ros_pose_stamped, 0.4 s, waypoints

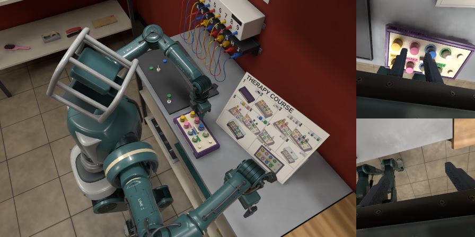R 321 -453 1048, 0 0 -100, 0 -100 0, 110. L 432 -12 901, 0 0 -100, 1 -100 0, 33. Base. Camera 20 -622 1937, 25 50 -83, 89 -45 0
right_pose: {position: {x: 0.3207, y: -0.4526, z: 1.0482}, orientation: {x: -1.000, y: 0.000, z: 0.000, w: 0.000}}
right_gripper: {position: 0.1100}
left_pose: {position: {x: 0.4319, y: -0.0120, z: 0.9013}, orientation: {x: -1.000, y: -0.007, z: 0.000, w: 0.000}}
left_gripper: {position: 0.0330}
base: {forward: 0.0000, left: 0.0000, turn_left: 0.000}

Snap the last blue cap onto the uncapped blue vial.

right_pose: {position: {x: 0.3207, y: -0.4525, z: 1.0482}, orientation: {x: -1.000, y: 0.000, z: 0.000, w: 0.000}}
left_pose: {position: {x: 0.4462, y: 0.1519, z: 0.9133}, orientation: {x: -1.000, y: -0.007, z: 0.001, w: 0.001}}
base: {forward: -0.0001, left: 0.0001, turn_left: 0.000}
